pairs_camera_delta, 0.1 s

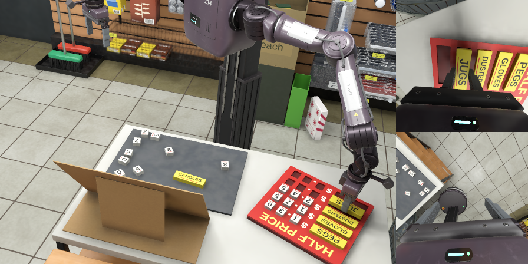R -371 -352 1635, -5 78 62, -63 -50 59, 110. L 482 234 1422, -5 78 62, -59 48 -65, 31. Base. Camera 1084, 5 -78 -62

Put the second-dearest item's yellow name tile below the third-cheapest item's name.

R: rotation rx=-0.1 ry=+0.0 rz=+0.0 | L: position x=+0 y=+1 z=+1 grip=-10 | base forward=+0 left=+0 turn_left=+0.0
